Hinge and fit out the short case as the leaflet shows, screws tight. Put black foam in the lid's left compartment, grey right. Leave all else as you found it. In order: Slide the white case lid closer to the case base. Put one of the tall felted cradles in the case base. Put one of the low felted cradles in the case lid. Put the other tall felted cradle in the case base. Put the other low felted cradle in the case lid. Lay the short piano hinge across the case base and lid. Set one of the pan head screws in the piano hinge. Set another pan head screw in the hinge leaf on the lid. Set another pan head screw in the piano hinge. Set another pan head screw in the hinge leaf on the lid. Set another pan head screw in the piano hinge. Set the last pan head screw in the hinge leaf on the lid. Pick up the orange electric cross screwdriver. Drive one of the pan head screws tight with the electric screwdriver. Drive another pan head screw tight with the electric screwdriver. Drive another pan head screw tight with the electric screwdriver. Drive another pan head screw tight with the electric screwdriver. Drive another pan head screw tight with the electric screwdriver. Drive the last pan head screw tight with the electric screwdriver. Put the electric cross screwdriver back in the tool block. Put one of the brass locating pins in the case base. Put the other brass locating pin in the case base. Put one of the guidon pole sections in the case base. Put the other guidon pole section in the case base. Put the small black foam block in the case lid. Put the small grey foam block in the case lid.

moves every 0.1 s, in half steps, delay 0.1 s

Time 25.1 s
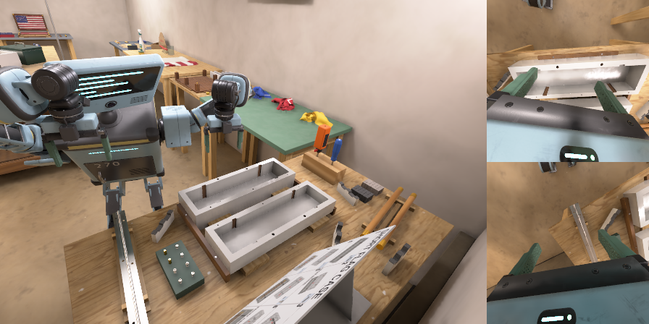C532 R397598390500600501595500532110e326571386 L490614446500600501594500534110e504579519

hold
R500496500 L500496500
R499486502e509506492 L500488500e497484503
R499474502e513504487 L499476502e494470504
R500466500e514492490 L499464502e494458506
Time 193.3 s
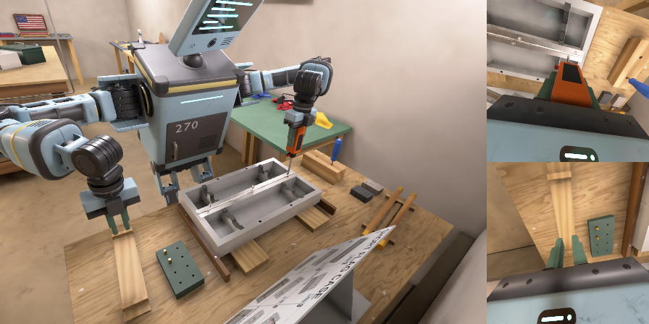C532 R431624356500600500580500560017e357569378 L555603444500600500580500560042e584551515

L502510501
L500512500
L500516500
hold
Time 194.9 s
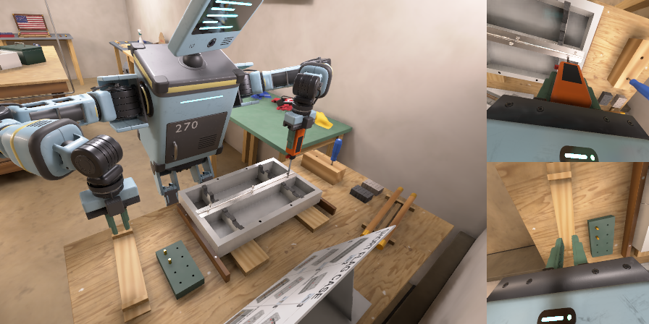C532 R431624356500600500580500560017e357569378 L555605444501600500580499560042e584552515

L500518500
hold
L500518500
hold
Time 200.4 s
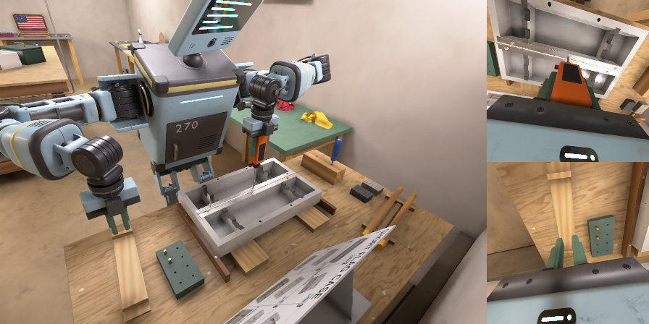C532 R431624356500600500580500560017e357569378 L519604424500600500580500560042e571544482

L500516500
hold
L502518501
hold
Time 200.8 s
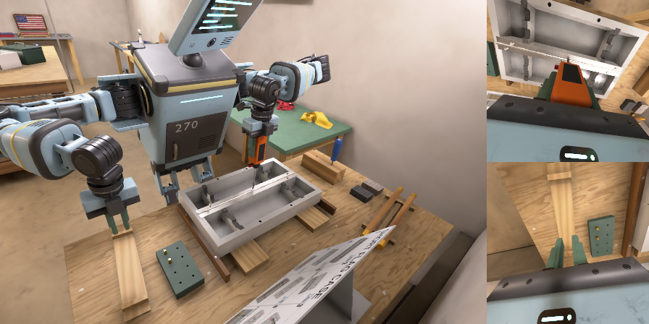C532 R431624356500600500580500560017e357569378 L519604424500600500580500560042e571545482

L502518501
hold
hold
hold
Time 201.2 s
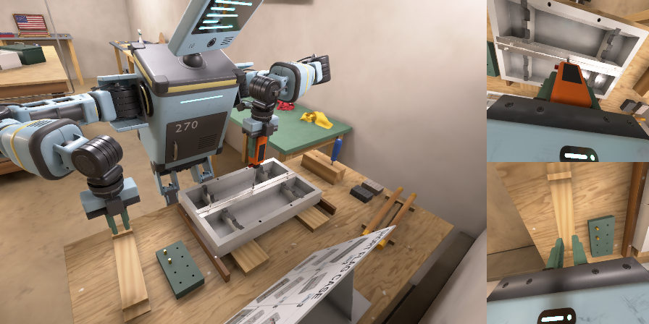C532 R431624356500600500580500560017e357569378 L519605424500600500580500560042e571545482

hold
hold
hold
L500514500
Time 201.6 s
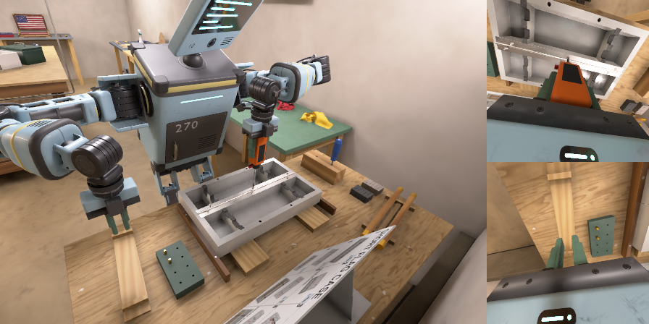C532 R431624356500600500580500560017e357569378 L519605424500600500580500560042e571545482

L500514500
L500516500
L502516501
L502518501
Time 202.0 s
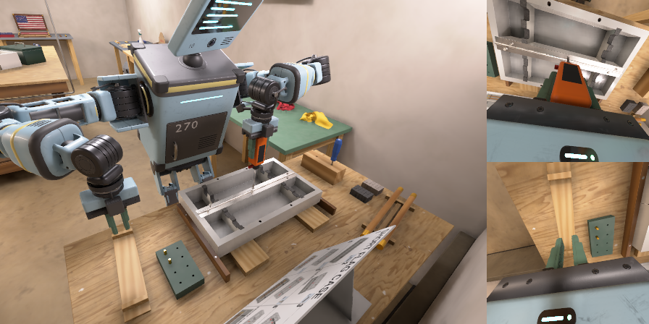C532 R431624356500600500580500560017e357569378 L519606424500600500580500560042e571545482

hold
hold
L500518500
hold
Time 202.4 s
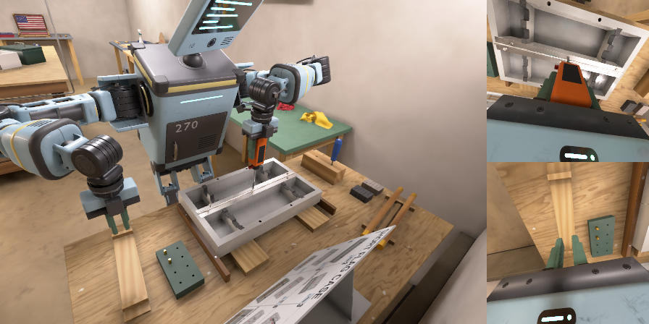C532 R431624356500600500580500560017e357569378 L519606424500600500580500560042e571546482

L502518501
hold
hold
L503518499
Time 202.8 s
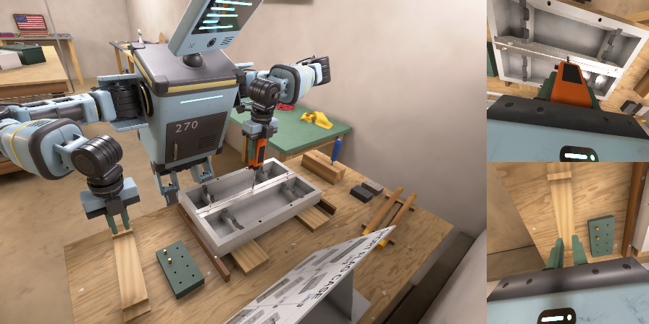C532 R431624356500600500580500560017e357569378 L519607424500600500580500560042e571546482

hold
L500518500
hold
hold
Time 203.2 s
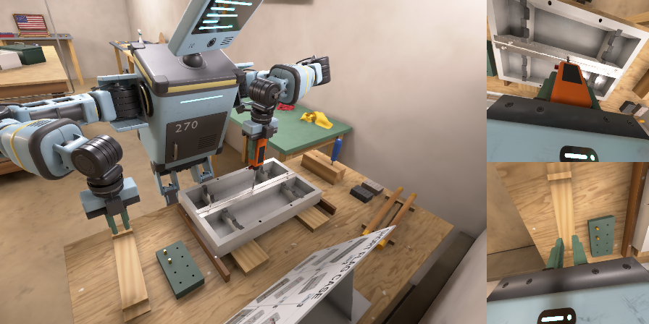C532 R431624356500600500580500560017e357569378 L519607424500600500579500562042e571546481

hold
hold
hold
L502506501500498500500
L502494501500492500500
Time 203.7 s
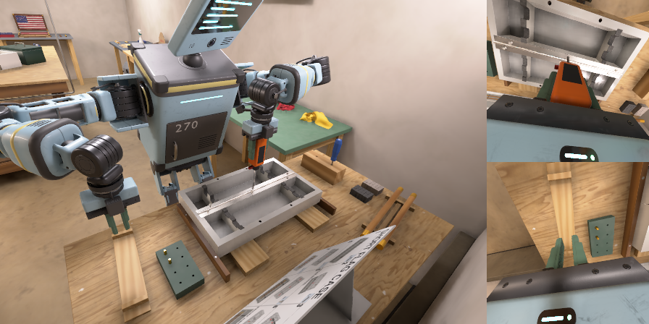C532 R431624356500600500580500560017e357569378 L519607424500600500579500562042e571546482

L500492500
L500492500
hold
hold
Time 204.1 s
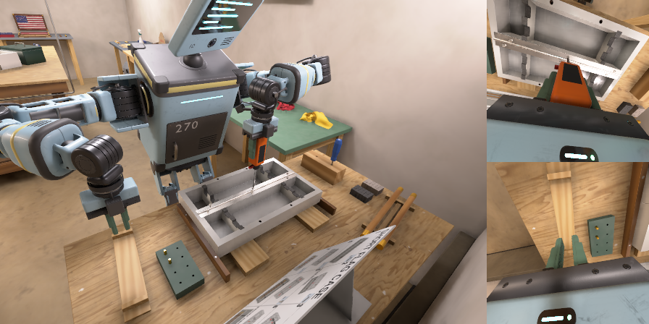C532 R431624356500600500580500560017e357569378 L519606424500600500577500564042e571545482

L499480497
L499462491500502500500
L496462473500506500500
L492478460500508500500
